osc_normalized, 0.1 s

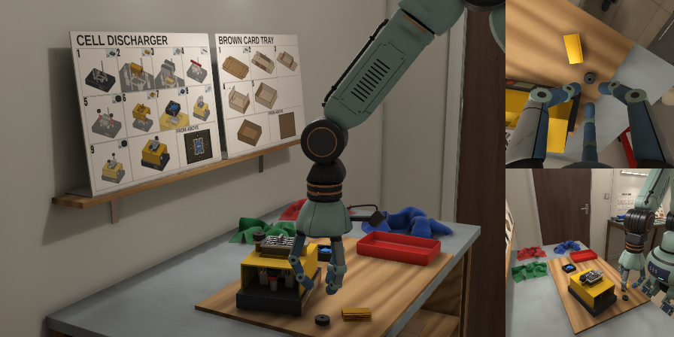R 411 117 89, 0 0 -100, 7 100 0, 32, tips 0 -24 147, 20 12 147, -21 12 147. Base. Camera -24 1043 495, 52 -83 -20, -85 -53 -1

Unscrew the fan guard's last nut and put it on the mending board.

[0.010, -0.008, 0.104, 0.000, 0.000, 0.000, 0.54, 0.000, 0.000, 0.000, 0.000, 0.000, 0.000, 0.000, 0.000, 0.000, 0.000, 0.000, 0.000]
